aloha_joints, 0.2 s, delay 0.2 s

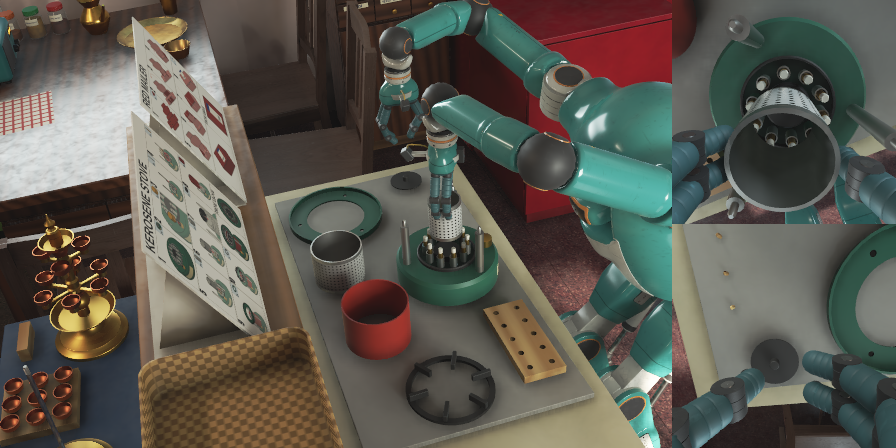R joints 115 104 -69 112 109 -98 41, 437 -377 200, 0 -1 -100, 100 -7 0, 25, tips 0 -22 146, 12 20 147, -12 20 147. L joints 147 36 -91 89 -59 84 -39, 446 -64 213, -1 0 -100, -49 -87 0, 62, tips 0 40 145, 12 -40 147, -12 -39 147. Torso joints 356. Base. Camera 929 1283 1245, -15 -79 -60, -96 26 -11
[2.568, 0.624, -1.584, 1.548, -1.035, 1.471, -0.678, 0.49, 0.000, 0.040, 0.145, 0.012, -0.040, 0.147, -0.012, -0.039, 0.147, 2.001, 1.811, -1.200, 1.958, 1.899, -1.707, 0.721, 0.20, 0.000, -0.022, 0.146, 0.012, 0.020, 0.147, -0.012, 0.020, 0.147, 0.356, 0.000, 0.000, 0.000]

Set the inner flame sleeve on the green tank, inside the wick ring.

[2.556, 0.611, -1.588, 1.559, -1.048, 1.447, -0.661, 0.38, 0.000, 0.026, 0.143, 0.012, -0.027, 0.145, -0.012, -0.028, 0.146, 2.002, 1.812, -1.200, 1.958, 1.900, -1.707, 0.721, 0.20, 0.000, -0.022, 0.146, 0.012, 0.020, 0.147, -0.012, 0.020, 0.147, 0.356, 0.000, 0.000, 0.000]
